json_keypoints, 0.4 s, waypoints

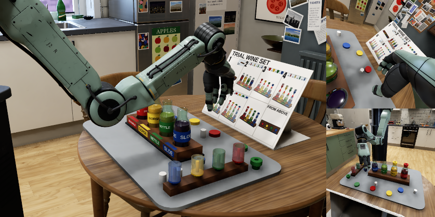R 536 -433 177, 0 0 -100, 97 -26 0, 50, tips 19 21 149, 31 91 150, 8 91 150, -13 48 79. Base. Camera -602 -532 576, 91 22 -35, 23 -97 0
{"arm": {"points": [536.1, -433.3, 296.5, 502.5, -423.8, 176.5, 570.1, -441.9, 176.5], "thumb": [19.2, 21.5, 149.1], "index": [30.6, 90.5, 149.9], "middle": [7.9, 90.7, 149.8], "ring": [-13.3, 48.2, 79.4]}, "base": [0.0, 0.0, 0.000]}

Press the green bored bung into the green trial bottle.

{"arm": {"points": [447.9, -548.1, 258.8, 414.2, -539.2, 138.7, 482.0, -557.4, 138.8], "thumb": [19.1, 21.7, 149.0], "index": [30.6, 90.7, 149.9], "middle": [7.9, 91.0, 150.3], "ring": [-13.3, 48.3, 79.0]}, "base": [0.4, 0.0, 0.000]}
